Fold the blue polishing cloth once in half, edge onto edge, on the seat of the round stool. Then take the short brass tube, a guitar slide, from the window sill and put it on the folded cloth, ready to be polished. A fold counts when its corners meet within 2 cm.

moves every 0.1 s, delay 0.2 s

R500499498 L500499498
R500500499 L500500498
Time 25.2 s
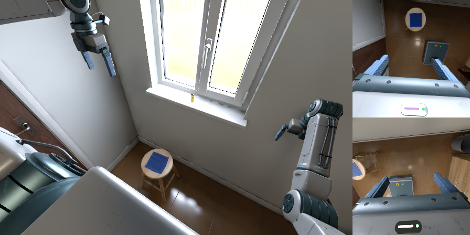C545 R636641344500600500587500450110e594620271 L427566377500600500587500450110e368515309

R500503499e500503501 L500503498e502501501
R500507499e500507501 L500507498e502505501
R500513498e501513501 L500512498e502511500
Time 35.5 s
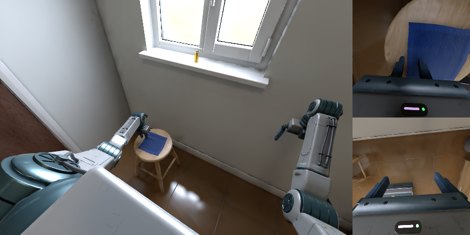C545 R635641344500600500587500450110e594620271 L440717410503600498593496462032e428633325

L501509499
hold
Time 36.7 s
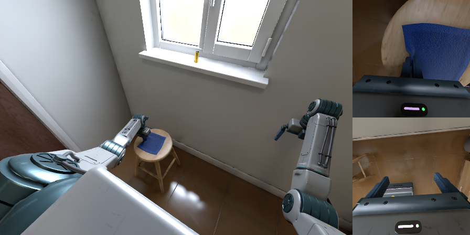C545 R635641345500600500587500450110e593620272 L440721410504600499592496462004e430633327

L511469494499500499500
L518460492
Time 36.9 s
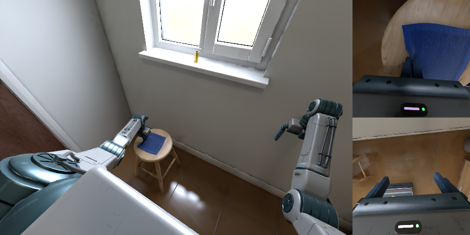C545 R635641344500600500587500450110e594620271 L440720409503600499593496462004e429634325

L524461488501500501500
L529466487502500505500
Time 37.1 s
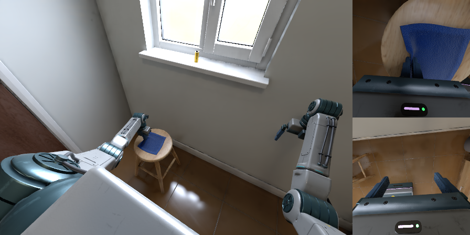C545 R635641344500600500587500450110e594620271 L442714409504600498592496462004e427635323

L532477485504500511500
L533486486506500517500
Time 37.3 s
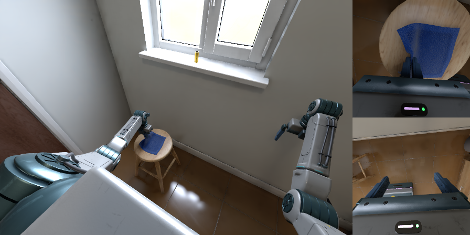C545 R635641344500600500587500450110e594620272 L447708407502600499593497462004e426637320

L529494487508500521500
L524499490509500522500
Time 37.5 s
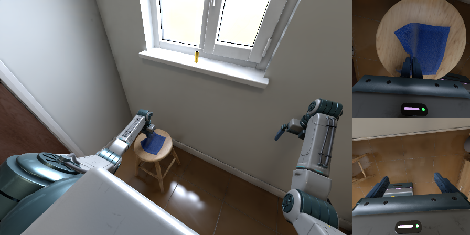C545 R635641344500600500587500450110e594620272 L452706405495600502592506462004e429639317

L519504491510500523500
L516507493510500523500
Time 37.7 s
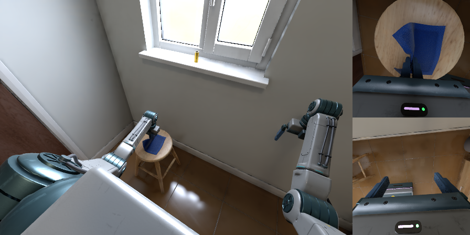C545 R635641344500600500587500450110e593620272 L456706403483598506591518463004e435643314

L514509493510500524500
L512510494510500524500
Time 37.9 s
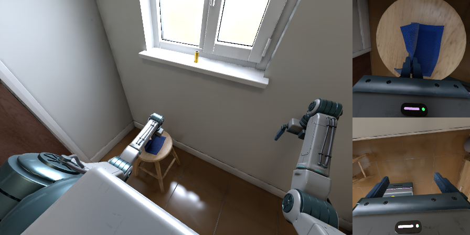C545 R635641345500600500587500450110e593620272 L459707402471595511588531464004e441645311

L512510495510500524500
L511511495510500523500
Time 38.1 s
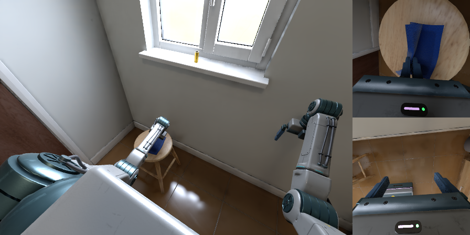C545 R635641345500600500587500450110e593620272 L461709401459590516583544466004e448647309

L510511496510500523500
L509511496509501522500
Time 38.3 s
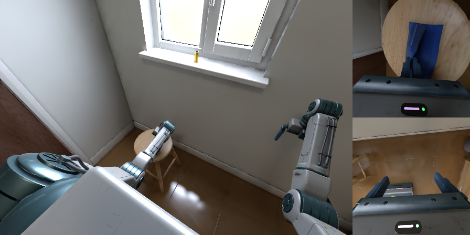C545 R635641344500600500587500450110e593620272 L462711400448583521577556469004e455647308

L508509496508501519500
L507506497506501514500
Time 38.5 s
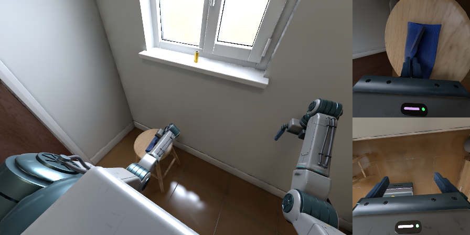C545 R635641344500600500587500450110e593620272 L464713400438575525569567472004e461647307

L504502498504501509500
hold
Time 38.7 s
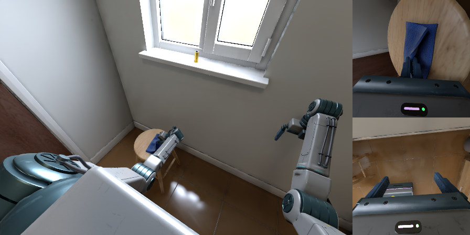C545 R635641344500600500587500450110e593620272 L465715399432568528562574474004e465646307

hold
hold
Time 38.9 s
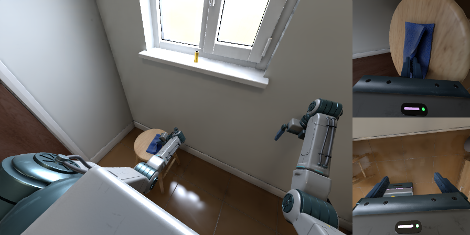C545 R635641344500600500587500450110e593620272 L465715399430565529560576475004e466646307

hold
L500499500500500500523
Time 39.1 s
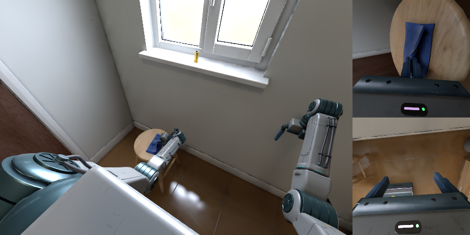C545 R635641344500600500587500450110e593620272 L465715399429564529559577475004e467646307

hold
hold
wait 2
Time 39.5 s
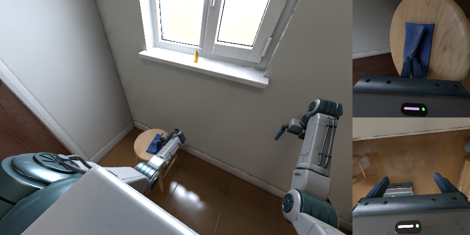C545 R635641344500600500587500450110e593620272 L466715399429565529560576475004e467646308

hold
L501497498
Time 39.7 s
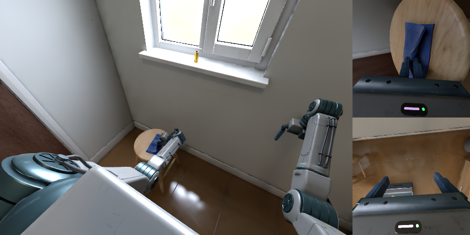C545 R635641344500600500587500450110e593620272 L465715399429565529560576475027e467646308

L509492495
L518484491
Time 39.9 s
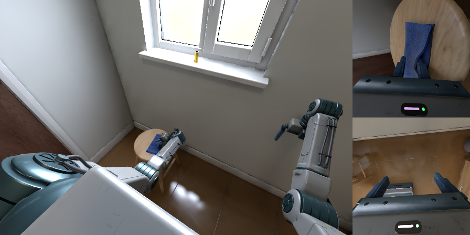C545 R635641344500600500587500450110e593620272 L465715399429564529559576475027e467646308

L525476489
L527469489500500500523
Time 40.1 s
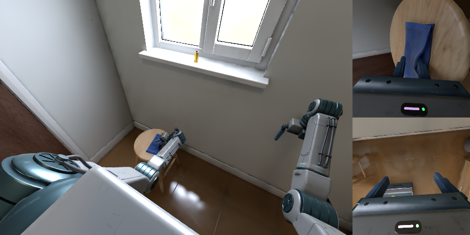C545 R635641344500600500587500450110e593620272 L467714398429564529559576475027e468646306

L525457492
L522447496501500499500
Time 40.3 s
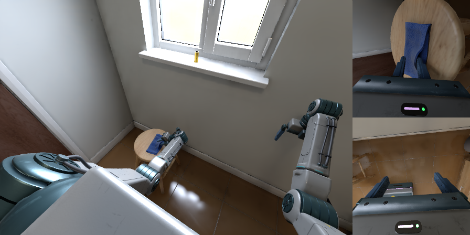C545 R635641344500600500587500450110e593620272 L471710397429565529560576475027e469647304

L519447501503502493500
L516452505506504487500
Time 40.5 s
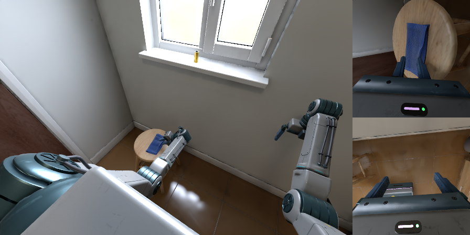C545 R635641344500600500587500450110e593620272 L475704396429565529559576475027e471648302

L515452509508506481500
L516447513509507479500
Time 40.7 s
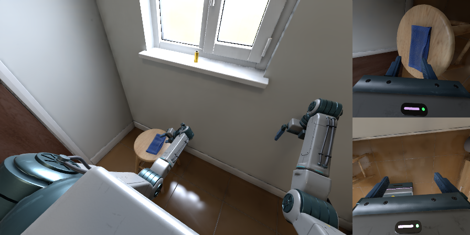C545 R635641345500600500587500450110e593620272 L478695396432567531562574476050e470649300

L518440515510508478500
L519437516510508478500
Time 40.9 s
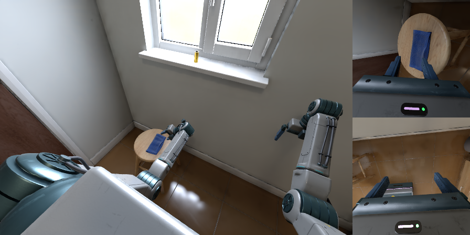C545 R635641345500600500587500450110e593620272 L481688397441572536569568477050e468650299

L520436516510508478500
L520434517510508478500
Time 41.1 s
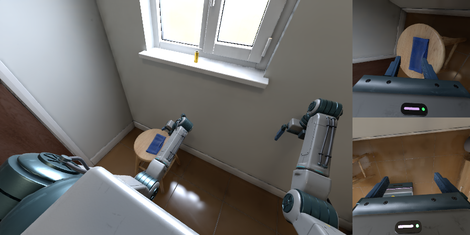C545 R635641345500600500587500450110e593620272 L484679400452577542576561477050e466650299

L521431517510508478500
L521430517509508478500
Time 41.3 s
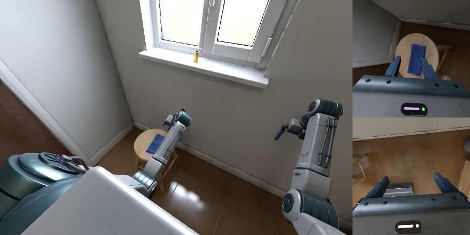C545 R635641345500600500587500450110e593620272 L487669403463579549582552477050e463649301

L521428517508508480500
L522428517508507482500
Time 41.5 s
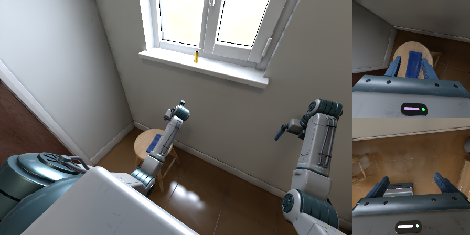C545 R635641345500600500587500450110e593620272 L490658406475580554587543475050e461648304

L522428517507506484500
L522428517506505485500
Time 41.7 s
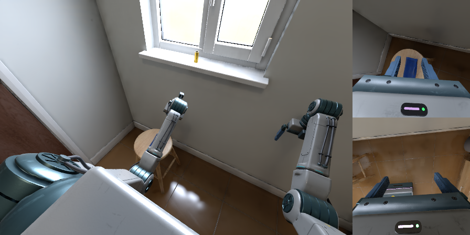C545 R635641345500600500587500450110e593620272 L494647408487580558590535473050e460646309

L521427518506505486500
L521427518506505487500
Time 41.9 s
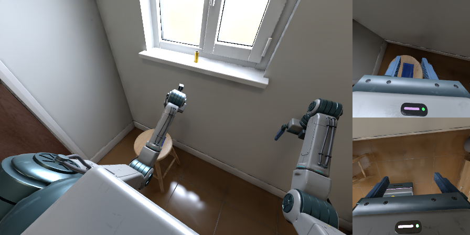C545 R635641345500600500587500450110e593620272 L497636411496578562592528472050e461643315

L521427518506505487500
L521427518506505487500
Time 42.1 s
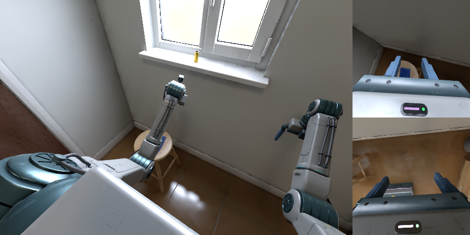C545 R635641344500600500587500450110e593620272 L501624414503577564593521470050e462638321

L522429518507505484500
L523431520507506482500
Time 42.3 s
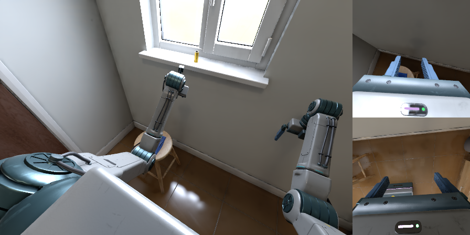C545 R635641344500600500587500450110e593620272 L504613417510574566593516468050e464634327

L523435523506505485500
L523439527504504490500
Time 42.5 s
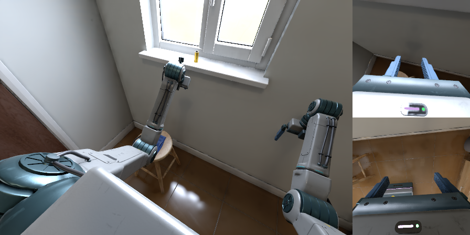C545 R635641344500600500587500450110e593620271 L508602420518570569594509466050e465629333

L524444531
L526449535
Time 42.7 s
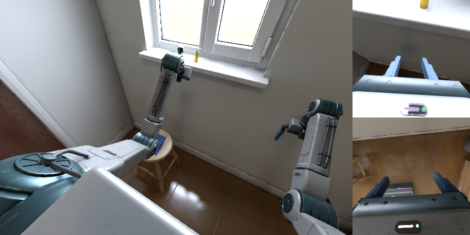C545 R635641344500600500587500450110e593620271 L511592424526566570593502463050e467623338

L526454539
L526459541
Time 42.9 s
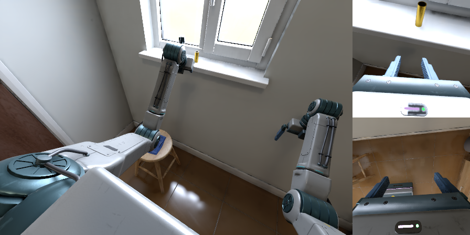C545 R635641344500600500587500450110e593620271 L515583430529565570593500462050e472615343

L522467537
L518475531501500500500
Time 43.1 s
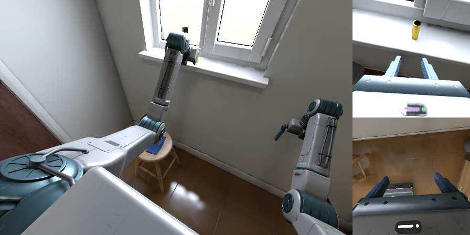C545 R635641344500600500587500450110e593620271 L519576436529565570593500462050e477607347

L511485519
hold
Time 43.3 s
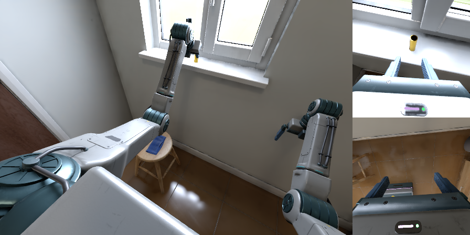C545 R635641344500600500587500450110e593620271 L523571442529565570593500462050e480600349

hold
hold
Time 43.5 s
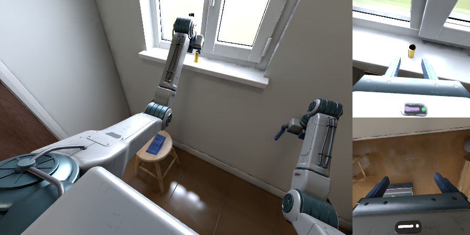C545 R635641344500600500587500450110e593620271 L525569446529565570593500462050e481598350

hold
L504507509
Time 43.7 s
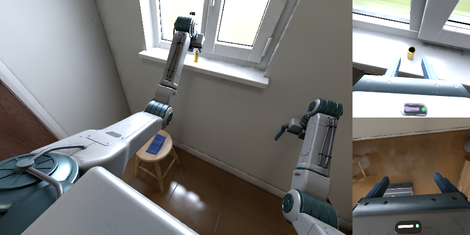C545 R635641344500600500587500450110e593620271 L525569446529565571593500462050e481598350

L508516518
L511523525
L511524526
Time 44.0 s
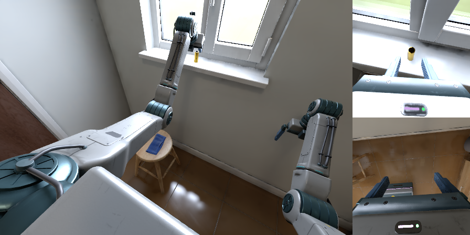C545 R635641344500600500587500450110e593620271 L526570447529565571593500462050e482597350

L510521524
L508518520
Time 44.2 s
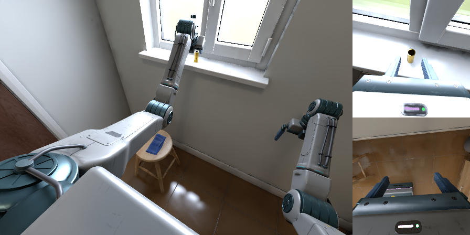C545 R635641344500600500587500450110e593620271 L528574452529565571593500462050e482596350

L507515518
L506513515
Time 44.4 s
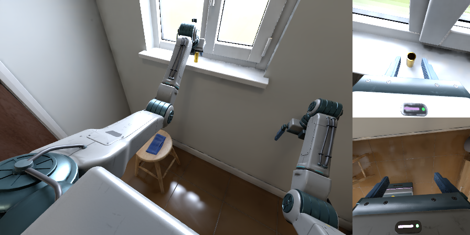C545 R635641344500600500587500450110e593620271 L529578456529565571593500462050e483595351

L504509511
hold
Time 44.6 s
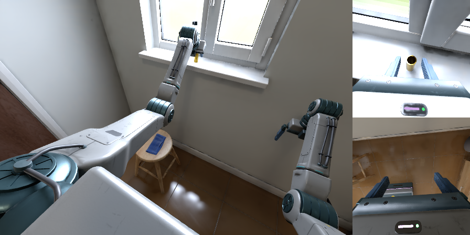C545 R635641344500600500587500450110e593620271 L531580459529565571593500462050e483594351

hold
L500499499500500500460
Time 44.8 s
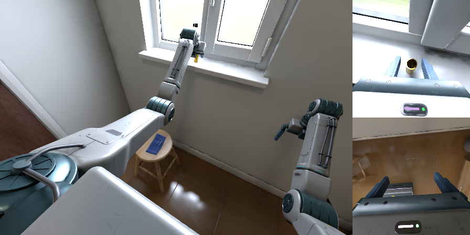C545 R635641344500600500587500450110e593620271 L531582461529565571593500462050e483593351

L500498498500500500460
L500499498500500500460
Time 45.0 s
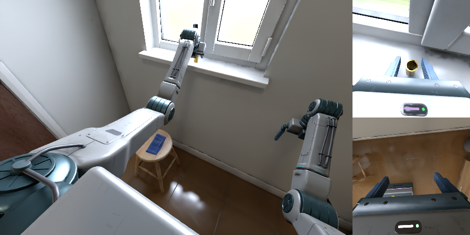C545 R635641344500600500587500450110e593620271 L532582461529565571593500462050e483593351

hold
L499499499500500500471
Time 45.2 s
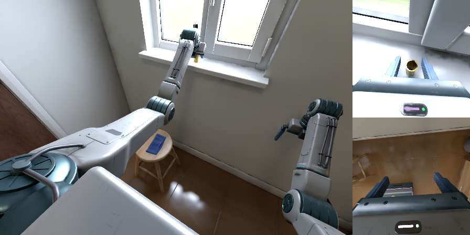C545 R635641344500600500587500450110e593620271 L532582461529565571593500462029e483593351

hold
hold
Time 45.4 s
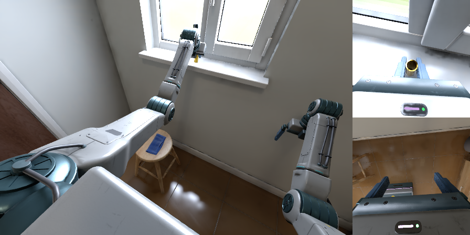C545 R635641344500600500587500450110e593620271 L532582461529565571593500462023e483593351

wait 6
L499499499
hold
hold
L496490493
L493481487
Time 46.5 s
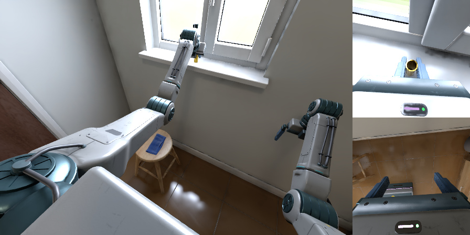C545 R635641344500600500587500450110e593620271 L531582461529565571593500462023e483593351

L490475479
L487476472
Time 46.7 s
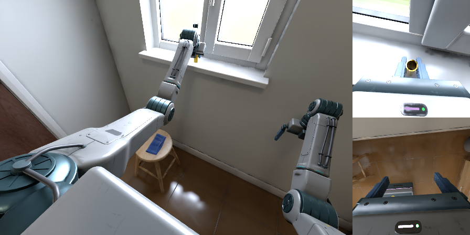C545 R635641344500600500587500450110e593620271 L531581460529565571593500462023e483594351

L483484463
L478491456
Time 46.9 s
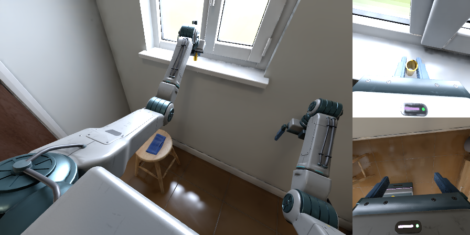C545 R635641344500600500587500450110e593620271 L529577456529565571593500462023e482595351

L474498447
L470501441
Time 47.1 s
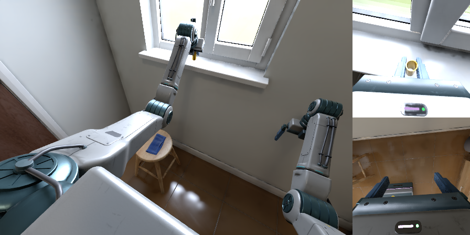C545 R635641344500600500587500450110e593620271 L526575450529564571593500462023e480599350

L467507437
L465515438
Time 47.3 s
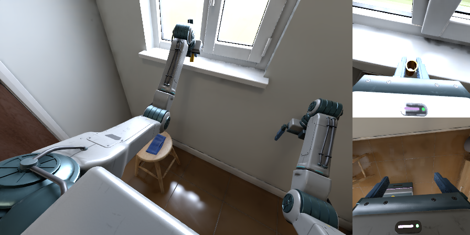C545 R635641344500600500587500450110e593620271 L521575441529564571593500462023e477606347

L464527445500499500500
L463539455500497500500
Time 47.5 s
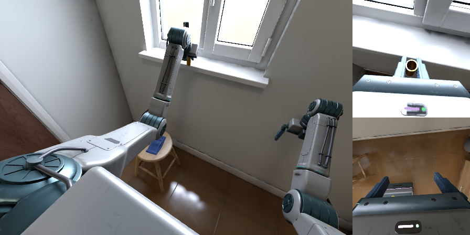C545 R635641344500600500587500450110e593620271 L516577431529564571593500462023e472613344

L464550466500495500500
L465557476499493500500
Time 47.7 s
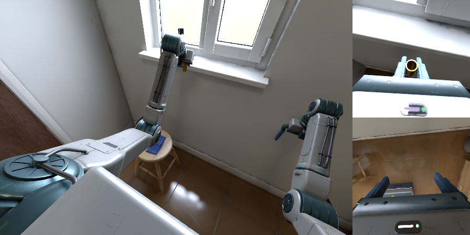C545 R635641344500600500587500450110e593620272 L510582424528564572593500463023e465620340

L466562483499492500500
L467563487500493500500
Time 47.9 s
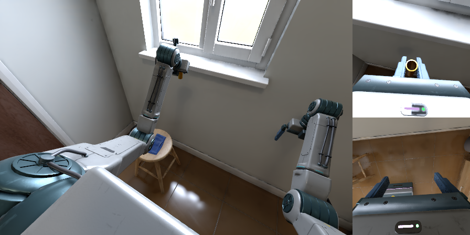C545 R635641344500600500587500450110e593620271 L505591419526564572594500466023e458627335

L468564488500493500500
L468564488500494500500
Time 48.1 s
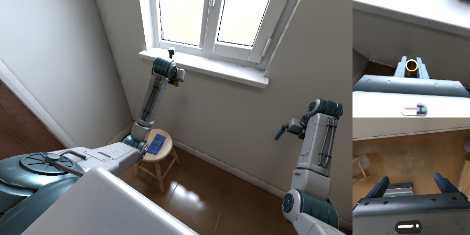C545 R635641344500600500587500450110e593620271 L499602417523564573596500471023e450633329

L468564488500493500500
L468564488500493500500
